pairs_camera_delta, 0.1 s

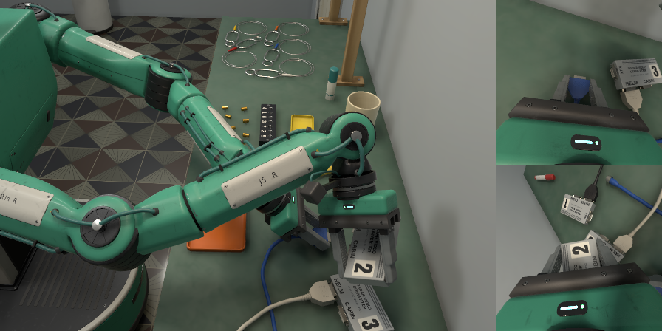R 180 161 654, 17 98 7, -76 8 65, 65. L 143 136 843, 72 56 40, -5 62 -78, 39. Camera 696, 1 -73 -68

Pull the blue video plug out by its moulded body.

R: position x=+0 y=+0 z=+0 rotation rx=+0.1 ry=+0.1 rz=-0.1 grip=-10 | L: position x=+0 y=+1 z=+0 rotation rx=+0.1 ry=+0.0 rz=+0.0 grip=+11
